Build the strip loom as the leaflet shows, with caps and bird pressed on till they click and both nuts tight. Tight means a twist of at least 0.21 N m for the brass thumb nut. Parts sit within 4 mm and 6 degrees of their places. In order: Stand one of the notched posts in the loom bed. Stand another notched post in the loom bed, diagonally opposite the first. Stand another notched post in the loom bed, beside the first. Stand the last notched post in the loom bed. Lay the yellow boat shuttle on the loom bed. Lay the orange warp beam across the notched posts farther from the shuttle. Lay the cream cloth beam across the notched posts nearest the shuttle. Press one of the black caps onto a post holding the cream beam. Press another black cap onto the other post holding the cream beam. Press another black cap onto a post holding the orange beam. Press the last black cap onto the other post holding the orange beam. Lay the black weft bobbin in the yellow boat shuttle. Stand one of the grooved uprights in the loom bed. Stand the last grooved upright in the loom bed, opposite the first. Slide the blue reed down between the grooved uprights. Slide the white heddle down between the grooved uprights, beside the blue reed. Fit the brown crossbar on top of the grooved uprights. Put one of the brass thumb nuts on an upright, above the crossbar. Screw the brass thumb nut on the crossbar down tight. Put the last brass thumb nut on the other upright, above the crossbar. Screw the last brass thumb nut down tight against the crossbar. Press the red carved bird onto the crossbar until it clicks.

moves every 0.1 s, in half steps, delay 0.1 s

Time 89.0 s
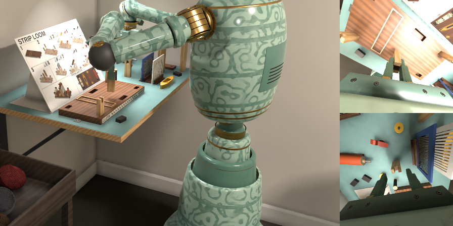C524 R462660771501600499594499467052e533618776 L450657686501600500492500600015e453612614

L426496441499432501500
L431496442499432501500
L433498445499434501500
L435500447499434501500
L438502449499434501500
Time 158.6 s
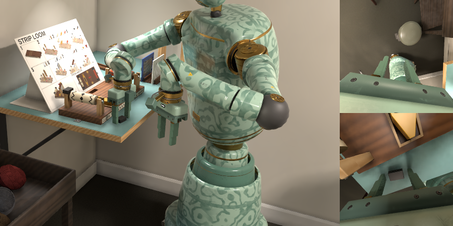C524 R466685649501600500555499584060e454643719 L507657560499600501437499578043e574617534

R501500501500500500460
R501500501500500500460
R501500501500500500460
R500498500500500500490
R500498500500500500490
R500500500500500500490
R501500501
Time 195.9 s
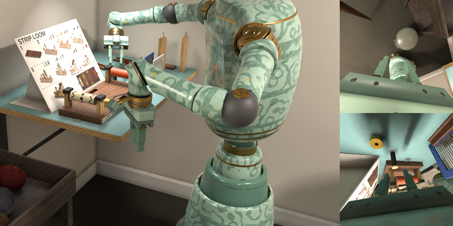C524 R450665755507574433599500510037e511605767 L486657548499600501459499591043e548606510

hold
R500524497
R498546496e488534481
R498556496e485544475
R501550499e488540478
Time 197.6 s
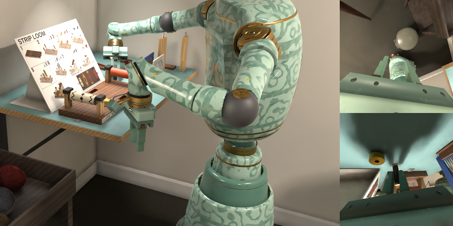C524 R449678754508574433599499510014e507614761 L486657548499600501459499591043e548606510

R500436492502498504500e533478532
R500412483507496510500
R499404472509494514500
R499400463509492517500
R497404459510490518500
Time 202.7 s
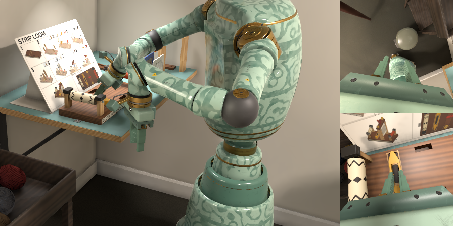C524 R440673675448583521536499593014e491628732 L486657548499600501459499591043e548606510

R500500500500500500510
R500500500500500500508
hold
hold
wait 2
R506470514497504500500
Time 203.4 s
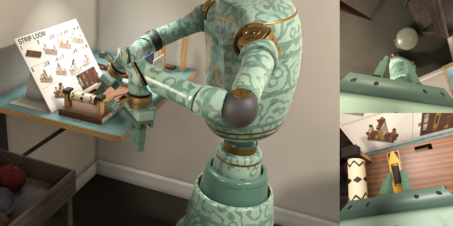C524 R440673675448583521536499593022e491628732 L486657548499600501459499591043e548606510

R515444531493508499500
R528440557486518498500
R540454582480526495503
R548464595479532493500
R549468599479534493503
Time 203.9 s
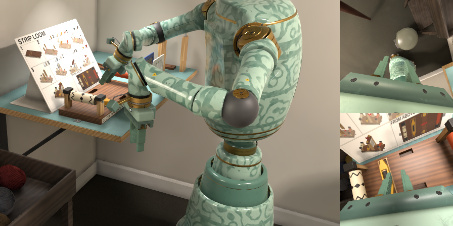C524 R446662688452586519550509586025e494623743 L486657548499600501459499591043e548606510

R549470599479534493500
R549470599477534492503
R551470598479536491500
R551470601481536491503
R549470599481536491500
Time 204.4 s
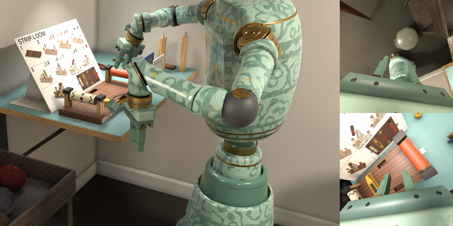C524 R459654713463592515574520564034e512608767 L486657548499600501459499591043e548606510

R551470598481536491503
R551470598484536491500
R551472601484536491500
R549470599486536489500
R551470598486538489500e590424498
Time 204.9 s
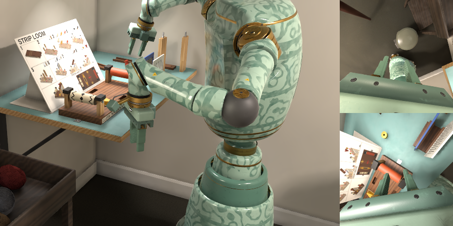C524 R472646739474596510592521533037e538582779 L486657548499600501459499591043e548606510

R551472598486538489500
R548472598488538489503
R549470599490538488500
R549470596490536488500
R549472596491536489500e543476486
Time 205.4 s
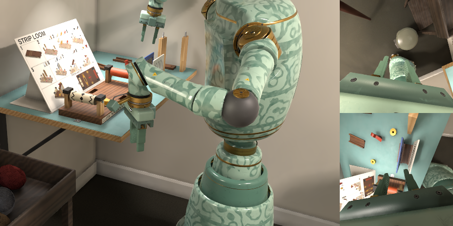C524 R485638765486599506599514498040e559565776 L486657548499600501459499591043e548606510

R549472599493538487500e534482488
R549472599493538487500
R548474595493538487500
R542484581494532489500
R534494566498526490500
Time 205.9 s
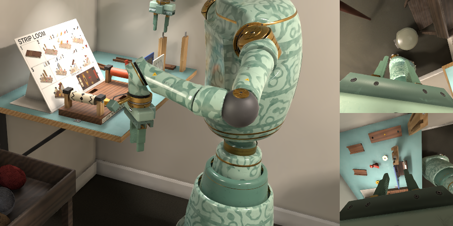C524 R498631790497600501593503464040e567559773 L486657548499600501459499591043e548606510

R518498536500514494500
hold
R501500501
hold
R500504500
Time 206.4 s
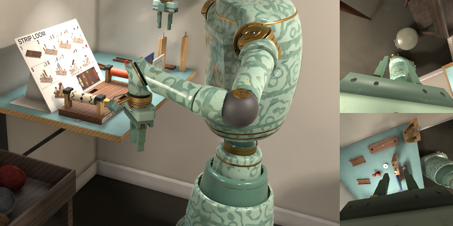C524 R501631796501600500590499456040e567558773 L486657548499600501459499591043e548606510

R496524499
R496548499501502501500
R496564499
R499566499
R500560500
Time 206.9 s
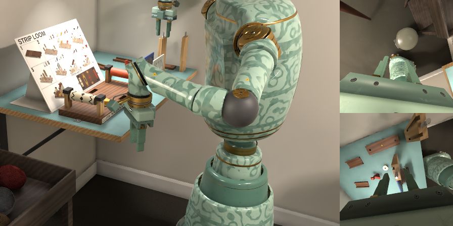C524 R500641796500600501589500455040e565561774 L486657548499600501459499591043e548606510

R500550500
R500532500
R501516499
R503506500
hold
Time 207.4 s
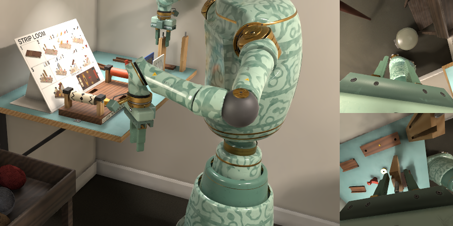C524 R500651796500600501589500455040e562565776 L486657548499600501459499591043e548606510

hold
R500498500500500500460
hold
hold
hold
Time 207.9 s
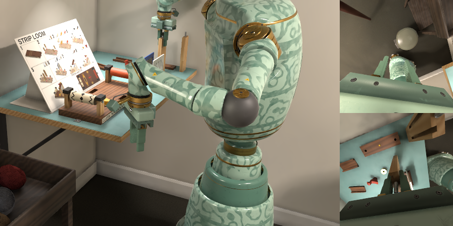C524 R500651796500600501589500455017e562565776 L486657548499600501459499591043e548606510

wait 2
R500466497
R498432496e520482491
R498406490
R497396486
R497392483
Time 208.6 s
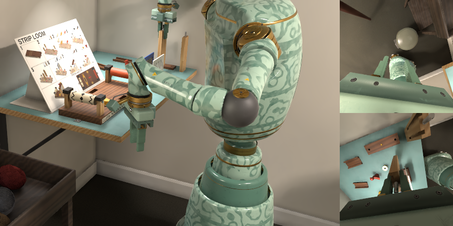C524 R500639795500600501589500455017e565561774 L486657548499600501459499591043e548606510

R494392480
R489400465499498501500
R482416447
R475450424500498500500
R469484407499498499500
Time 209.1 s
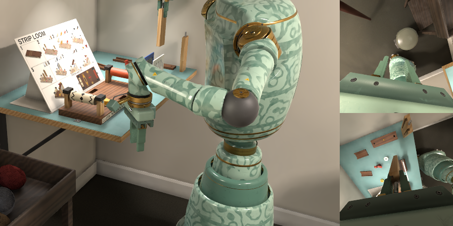C524 R497613787499600501590501456017e567550769 L486657548499600501459499591043e548606510

R465502398499498499500
R463508396499496501500
R466510396
R465510395499498501500
R465510395497498500500
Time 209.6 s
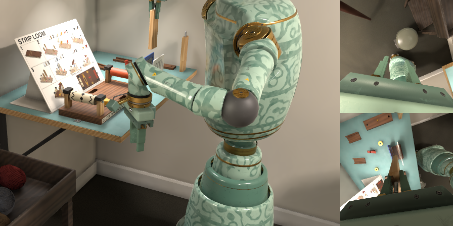C524 R488612761500600501591501458017e559544766 L486657548499600501459499591043e548606510

R463510396497498500500
R463510396499498501500
R463510393499498501500
R465510395
R463510396499498501500
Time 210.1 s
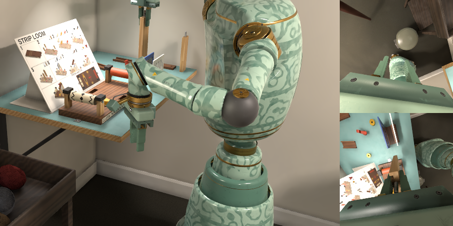C524 R478615734500600501592500460017e541540763 L486657548499600501459499591043e548606510

R465516398499496501500e415490461
R465524398e410510470
R465542406496498502500e409524471
R469558416496498502500e409534471
R473570424e410546473
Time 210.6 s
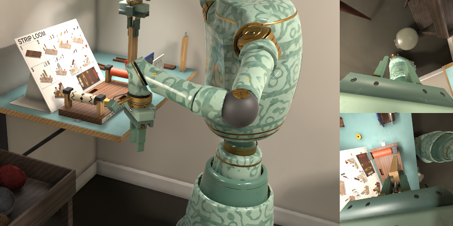C524 R469621708500600502593500462017e518538753 L486657548499600501459499591043e548606510

R476576433e414552471
R482572450e431550476
R488562469e451542481
R494536486499498501500e476522491
R498512496
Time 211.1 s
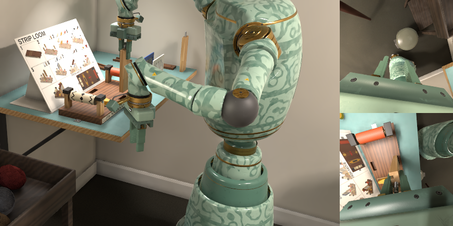C524 R464640692501600501593500463017e498549746 L486657548499600501459499591043e548606510

hold
hold
hold
R499502499
R501502496500502500500e494514503
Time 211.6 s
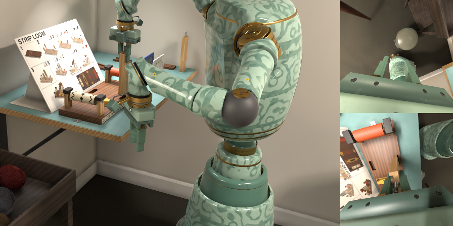C524 R463641692500600500593500464017e497550745 L486657548499600501459499591043e548606510

R501504493e494516506
R501504496e496514507
R500506497
R501508499
R500510500
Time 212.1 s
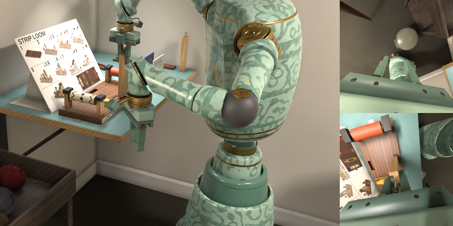C524 R463643690500600500593500463017e496553746 L486657548499600501459499591043e548606510

R500510500
R501510501
R503508500
R501508501
R500512500
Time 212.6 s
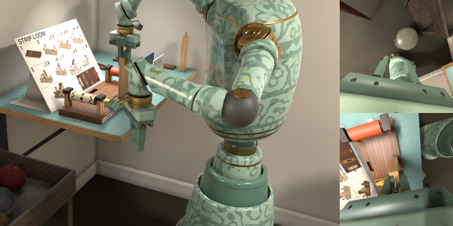C524 R464645691500600501593500463017e495554745 L486657548499600501459499591043e548606510

R500516500
R500500500
hold
hold
hold
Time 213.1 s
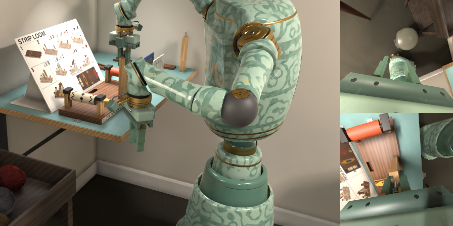C524 R463646691501600500593499463017e495554745 L486657548499600501459499591043e548606510

R500496500
hold
R500498500499500501500
hold
R500500500
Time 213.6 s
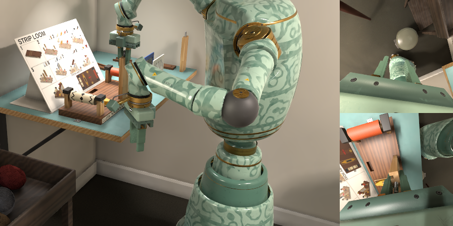C524 R464646691500600500593500463017e495554745 L486657548499600501459499591043e548606510

R499500501
hold
R500500503
R500502500
hold
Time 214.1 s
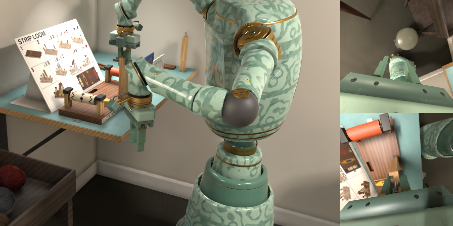C524 R463646691500600500593499463017e495555746 L486657548499600501459499591043e548606510

R500504500
R500508500
R500510500
R500510500
R500510500
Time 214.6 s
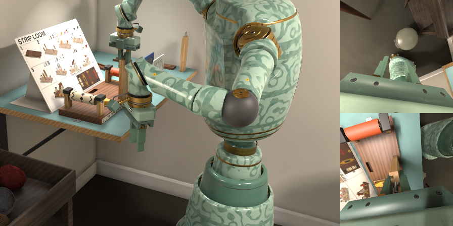C524 R464648691500600500593500463017e494555745 L486657548499600501459499591043e548606510

R500510500
R500506500
hold
R500500500
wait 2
R500500500500500500512
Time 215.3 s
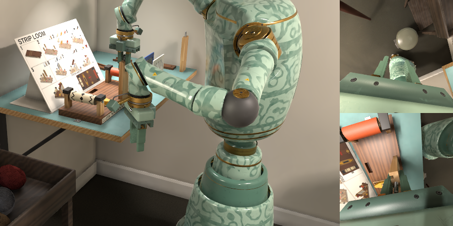C524 R464650691500600500593500463017e493556745 L486657548499600501459499591043e548606510

hold
hold
hold
hold
hold
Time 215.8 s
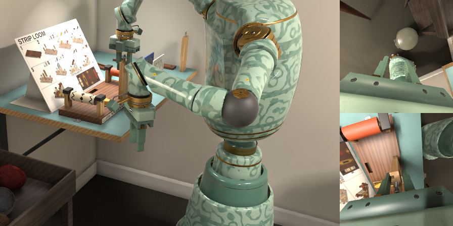C524 R463650691500600500593500463029e493556745 L486657548499600501459499591043e548606510

hold
hold
hold
hold
hold
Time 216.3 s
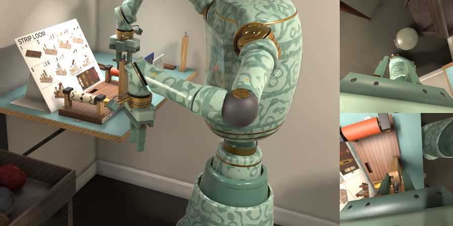C524 R463650691500600500593500463029e493556745 L486657548499600501459499591043e548606510

hold
hold
hold
R500468500
R501436501
R501408501
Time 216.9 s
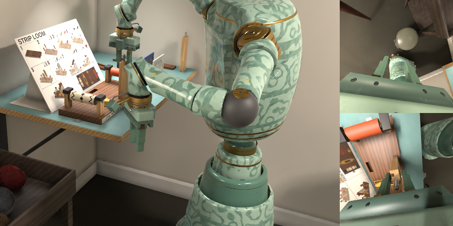C524 R463646691500600500593500463029e494555745 L486657548499600501459499591043e548606510

R504400507500506500500e541458514
R516412529500522500500e555468532
R531442554500540500500e565482548
R543472577500558500500e575496560
R548492586501566499503e578510566
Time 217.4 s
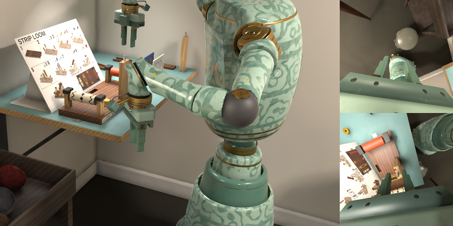C524 R467626698499600499584500446029e507546752 L486657548499600501459499591043e548606510

R551502592501570499500
R551506592501570499500
R552506591501568499500
R552506591501570499503
R550506589501570499500
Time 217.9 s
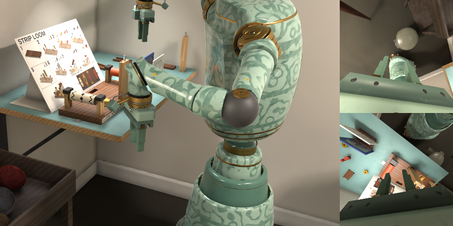C524 R480626722499600499537500407035e530554769 L486657548499600501459499591043e548606510

R552506591501568499500
R553504592501570499500
R553504592501570499503
R551506592501570499500
R551506592501568499500
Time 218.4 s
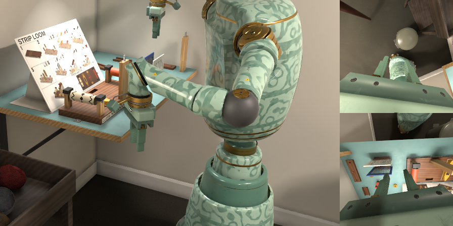C524 R493627745499600499475499403038e556549770 L486657548499600501459499591043e548606510

R551504592501570499500
R551502592501570499500
R551502592501570499500e546494483
R549504591501568499500e542510493
R549506591501568499500e532504492
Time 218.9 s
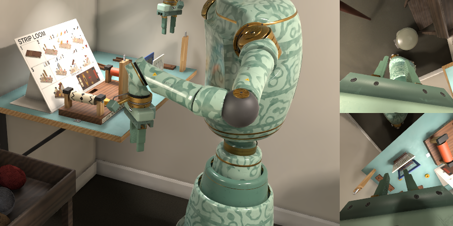C524 R507628769500600500423499436038e571543763 L486657548499600501459499591043e548606510

R549506591501568499500e518494487
R549504588501568499500e510490490
R550504589501568499500e503494494
R549504591500568500500
R548504589500566500500e499510507
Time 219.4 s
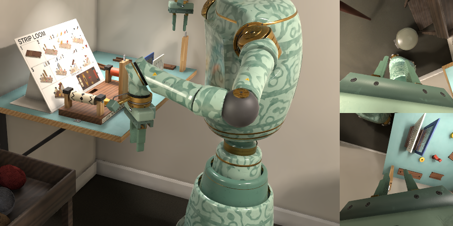C524 R520630793500600500400500494038e577543761 L486657548499600501459499591043e548606510

R542506578501558499500e502520513
R534510563501548499500e499518513
R519506535501528499500
hold
R500500500
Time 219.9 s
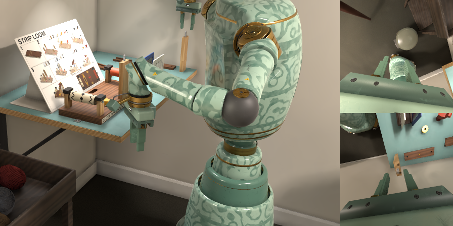C524 R528631808500600500406500534038e576546763 L486657548499600501459499591043e548606510

hold
hold
hold
R497522503500498500500
R494546506501496501500
R494562506
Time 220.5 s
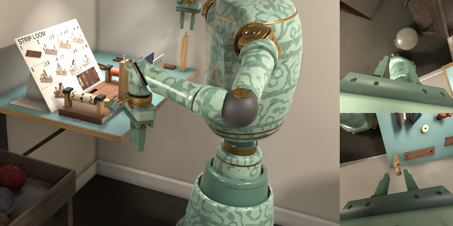C524 R528633808500600500406500533038e576547764 L486657548499600501459499591043e548606510

R497564503
R500558500
R500546500
R500530500
R500516500
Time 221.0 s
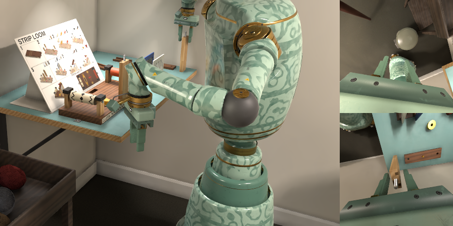C524 R527648809500600500405500532038e573554769 L486657548499600501459499591043e548606510

hold
hold
hold
R501500501500500500462
hold
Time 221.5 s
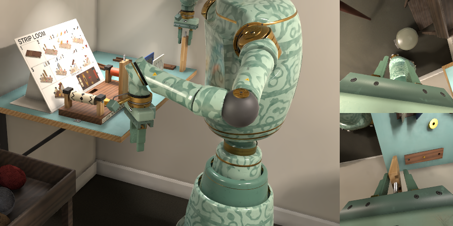C524 R527650809500600501405500532038e572554770 L486657548499600501459499591043e548606510

hold
hold
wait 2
R496466493500494500500
R487434485500488500500e518476481
R474414467500474500500
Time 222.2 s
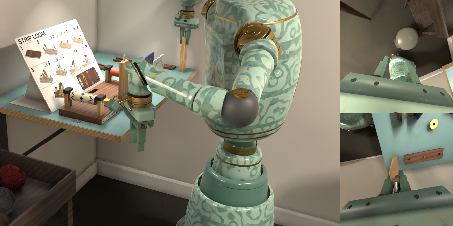C524 R527649809500600501405500531017e573553769 L486657548499600501459499591043e548606510

R459414450500460500500
R450416442500452500500
R446418441499448501500e507488490
R445420439499448501500e508504500
R443424438500446500500e503518511
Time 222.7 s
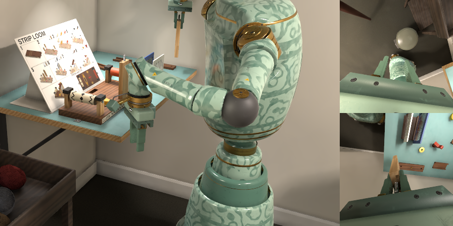C524 R516627797500600501400500497017e576546763 L486657548499600501459499591043e548606510

R439440431500442500500e486518517
R431458424500436500500e468514519
R429480421500432500500
R427496420497432500500
R427504420497432500500
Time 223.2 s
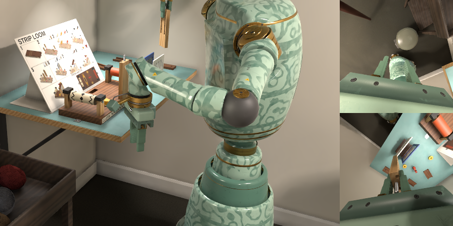C524 R499613778500600501417501445017e570549767 L486657548499600501459499591043e548606510

R427506420500432500500e426538532
R427506417501432501500e419542528
R429506418499432501500e411540521
R430506423499434501500
R433504428499438501500
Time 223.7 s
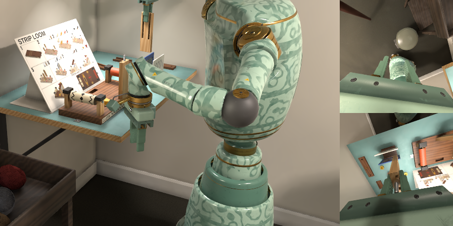C524 R480615757500600501465501406017e550558774 L486657548499600501459499591043e548606510

R439506434500444500500
R445508439500448500500e427492481
R445506439499448501500e434462468
R439506431499442501500e427458458
R431508424499436501500e417464448
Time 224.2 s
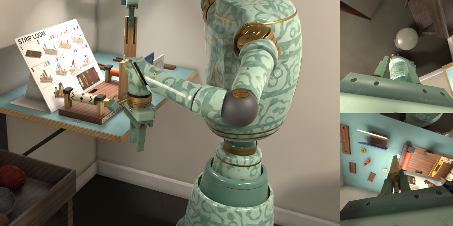C524 R464617740500600501516501401017e528561772 L486657548499600501459499591043e548606510

R427514420500432500500e412472442
R424520417500432500500
R427536420499434501500
R433550425499438501500
R436562431500440503500
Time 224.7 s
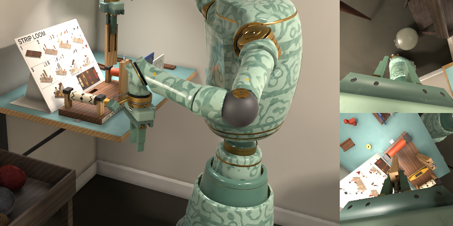C524 R445622719501600501569500428017e506555757 L486657548499600501459499591043e548606510

R440568435500444503500
R456568450499458501500
R472558468499474501500
R485534486500488503500
R496512496501496501500
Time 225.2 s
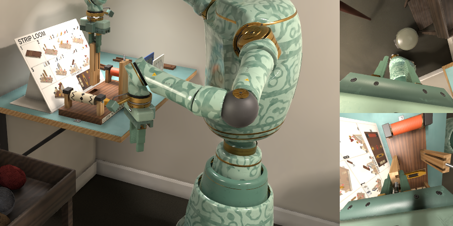C524 R432639705500600500593500462017e490563744 L486657548499600501459499591043e548606510

hold
hold
hold
R501500499
R503502494
R504504493497500500500
